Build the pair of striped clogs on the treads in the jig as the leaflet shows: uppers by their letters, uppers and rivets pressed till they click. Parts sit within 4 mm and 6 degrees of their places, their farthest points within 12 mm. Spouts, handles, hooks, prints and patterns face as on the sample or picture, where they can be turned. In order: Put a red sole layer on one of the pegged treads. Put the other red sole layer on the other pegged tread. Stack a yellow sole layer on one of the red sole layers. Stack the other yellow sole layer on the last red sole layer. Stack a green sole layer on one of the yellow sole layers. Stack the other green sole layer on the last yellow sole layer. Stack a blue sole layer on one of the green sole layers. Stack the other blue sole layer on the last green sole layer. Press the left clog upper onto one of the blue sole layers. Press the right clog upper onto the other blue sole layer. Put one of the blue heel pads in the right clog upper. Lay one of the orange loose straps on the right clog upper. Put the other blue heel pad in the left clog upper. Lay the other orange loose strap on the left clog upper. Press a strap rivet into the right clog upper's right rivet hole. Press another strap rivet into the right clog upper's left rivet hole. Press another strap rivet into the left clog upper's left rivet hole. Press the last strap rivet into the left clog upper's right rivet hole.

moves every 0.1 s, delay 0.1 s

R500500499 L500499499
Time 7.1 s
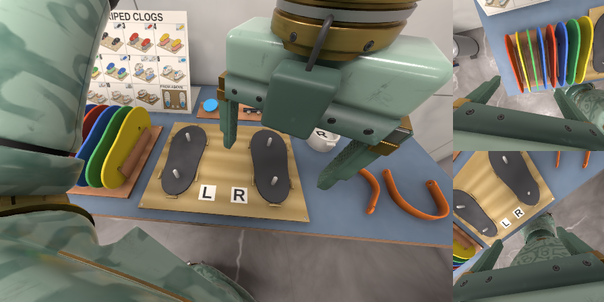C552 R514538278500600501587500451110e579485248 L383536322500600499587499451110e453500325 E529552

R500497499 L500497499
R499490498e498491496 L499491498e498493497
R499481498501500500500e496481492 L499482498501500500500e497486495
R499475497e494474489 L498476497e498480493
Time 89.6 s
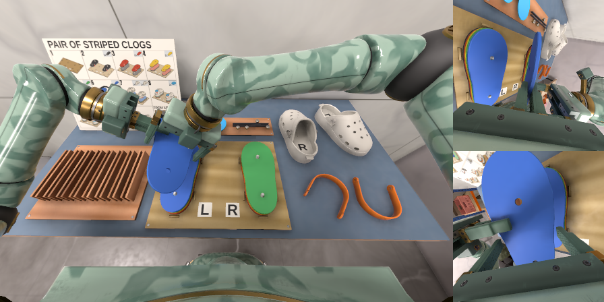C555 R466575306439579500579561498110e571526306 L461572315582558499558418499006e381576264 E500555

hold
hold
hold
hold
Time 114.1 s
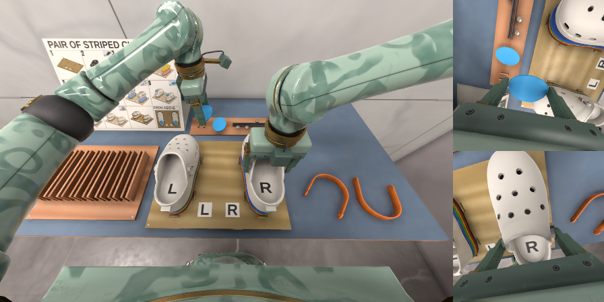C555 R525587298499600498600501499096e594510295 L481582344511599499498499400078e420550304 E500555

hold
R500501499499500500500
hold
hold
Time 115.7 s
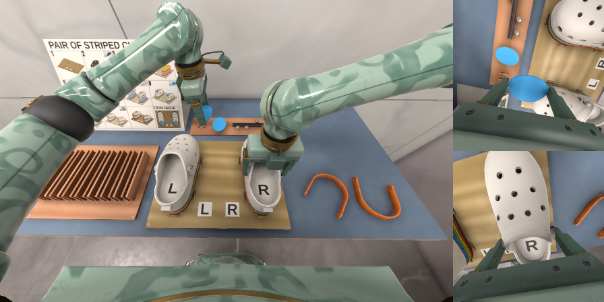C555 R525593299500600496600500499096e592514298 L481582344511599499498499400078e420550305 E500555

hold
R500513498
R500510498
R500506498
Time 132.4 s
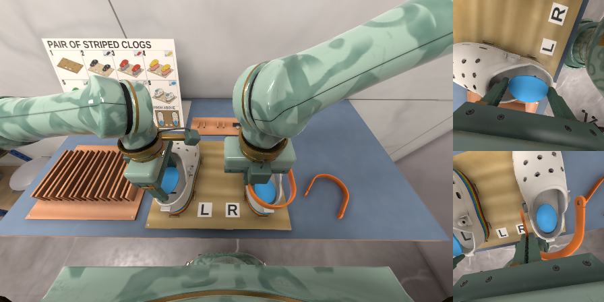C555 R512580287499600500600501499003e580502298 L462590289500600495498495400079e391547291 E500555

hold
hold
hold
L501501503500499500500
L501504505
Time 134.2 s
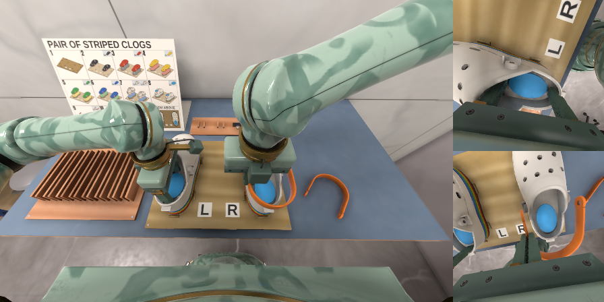C555 R512580287499600500600501499003e580502298 L462597291500600496500496400082e391555289 E500555

L500492499
L500495499
L500498500500500500460
L500500500500500500460
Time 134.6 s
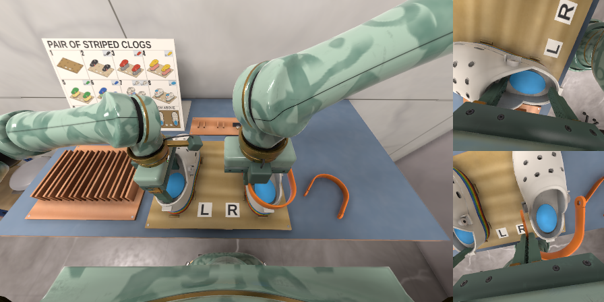C555 R512580287499600500600501499003e580502298 L462595291500600496500496400080e391552290 E500555

L500500500500500500460
L500500499500500500460
L500499499500500500473
hold
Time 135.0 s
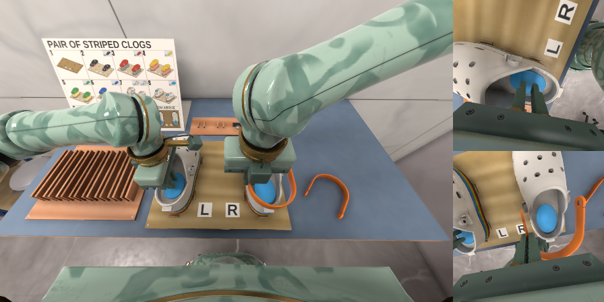C555 R512580287499600500600501499003e580502298 L462595291500600496500496400000e391552290 E500555

hold
hold
L500500500
L500501505503500500500
L500501511506500500500
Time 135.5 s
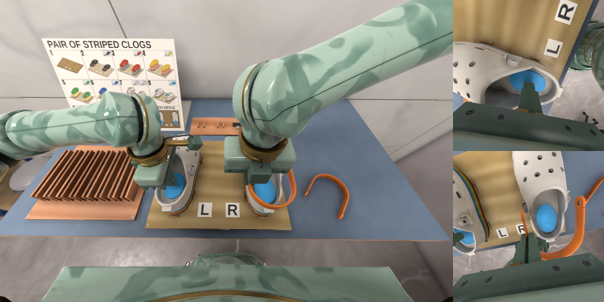C555 R512580287499600500600501499003e580502298 L462595292500600497500497400000e391552290 E500555

L500502519511500500500
L500503525514500500500
L500504523513500500500
L500505519511500500500e502512497
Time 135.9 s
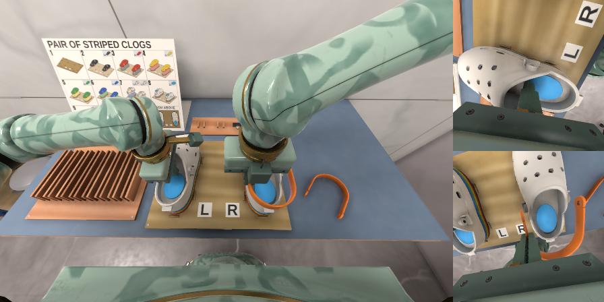C555 R512580287499600500600501499003e580502298 L462596301500599515500515401000e391555289 E500555

L500506510507500500500e502512496
L501507501
L501504497
L500500495
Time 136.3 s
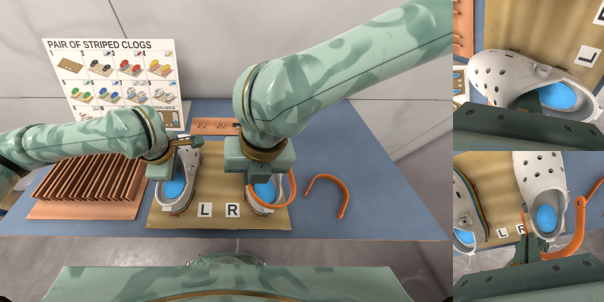C555 R512580287499600500600501499003e580502298 L462599304500598521500521402000e392559288 E500555

R502503501501499501500 L500499494
R503507503501499503500 L500499494
R503510502
R501511501500500501500 L500499499
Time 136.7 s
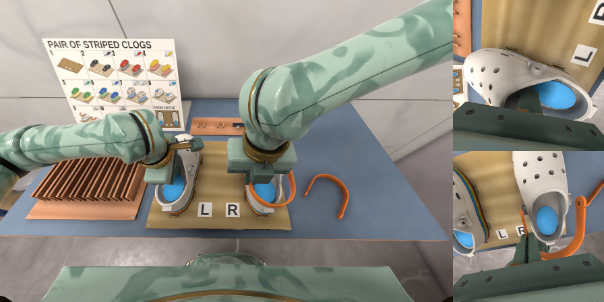C555 R513583288496600501600504500003e582505298 L462599302500598521500521402000e391558288 E500555

R498509500e500511505 L499494499499500500500
R496507500e496509503 L500486498497500500500
R497507500 L501473496495500500500
R499508499 L499462494495500500500
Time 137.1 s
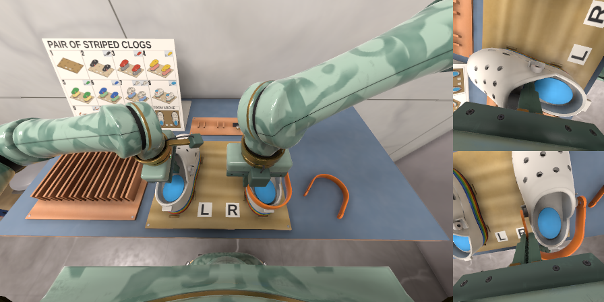C555 R512586288496600501600504500003e582509300 L462595301500598518500518402000e392556289 E500555

R502508499500500499500 L493457497496497500500
R503507500501500497500 L485457503497494500540e489464496
R502507501500500497500 L473471508497489499540e479480484
R501506501 L463487511497484499537
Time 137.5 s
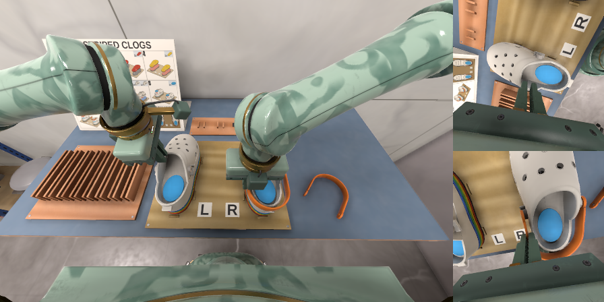C555 R513590289499600501600501500003e579511301 L456576302500599512509512401037e386538288 E500555

R500503500 L459496513497482499500
R500501500501500500513 L460498513497482499500
L460498513497483499500
L460498513497483499500
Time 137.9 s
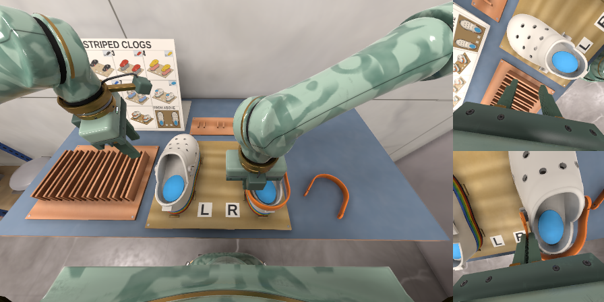C555 R513591289499600501600501500003e579511301 L440575307499600508533507406044e377537278 E500555

R500499499 L460499513497483500500
L461499513497482500500
L461498512497483499500
R501498500 L463498511498484499500
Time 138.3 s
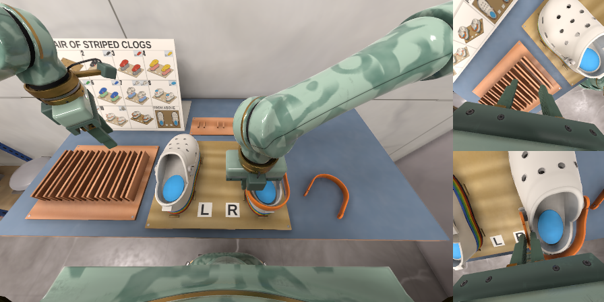C555 R513591289499600501600501500016e579511301 L422574313500600502557502418044e370536267 E500555

R500492500 L472499509499488500500
R500483499 L482499506499492501500
R501467499 L491499502
R501454500 L498499500500499500500
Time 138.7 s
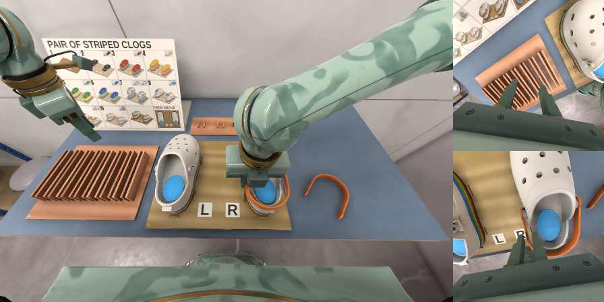C555 R513583288499600501600501500016e581505298 L411574316500600499569500428044e367535262 E500555

R502449500499497499500
R505452501499492499514
R515473505500481500500e521500491
R524498508500470500500e530524501
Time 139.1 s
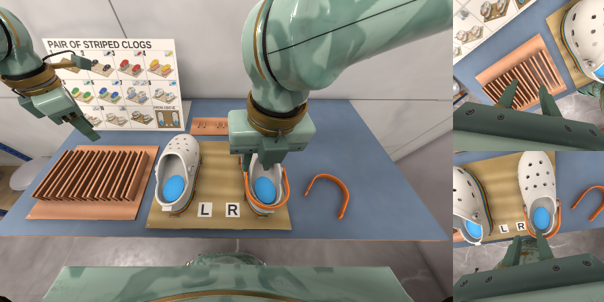C555 R515565289500600501600500510030e584496293 L411574316500600500569500428044e367535262 E500555

R529514510500464500500
R530520510500462499500
R530521508500461499500
R530521507500461499500
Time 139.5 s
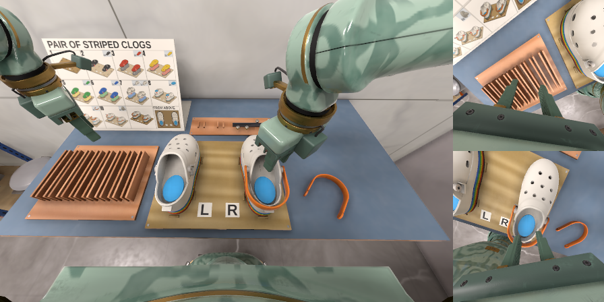C555 R529572294499600501575500566030e601513292 L411574316500600500569500428044e367535262 E500555

R530521507500462500500
R529521507500462500500
R529521506500461499500
R529521505501461499500
